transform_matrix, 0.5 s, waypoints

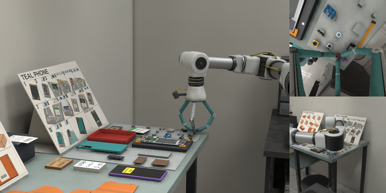R 478 -313 -11, 0 0 -100, 5 -100 0, 18, tips 0 -15 167, 13 8 168, -14 8 168. Base. Camera 153 1343 476, 30 -93 -19, -95 -30 0
matrix: 0.999 0.049 -0.001 0.478 0.049 -0.999 -0.001 -0.313 -0.001 0.001 -1.000 -0.011; gripper: 0.018; thumb: 0.000 -0.015 0.167; index: 0.013 0.008 0.168; middle: -0.014 0.008 0.168
base: 0.000 0.000 0.000

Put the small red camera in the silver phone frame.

matrix: 0.999 0.049 0.000 0.478 0.049 -0.999 -0.001 -0.314 0.000 0.001 -1.000 -0.011; gripper: 0.000; thumb: 0.000 -0.008 0.167; index: 0.006 0.003 0.168; middle: -0.006 0.003 0.168
base: 0.000 -0.001 0.000
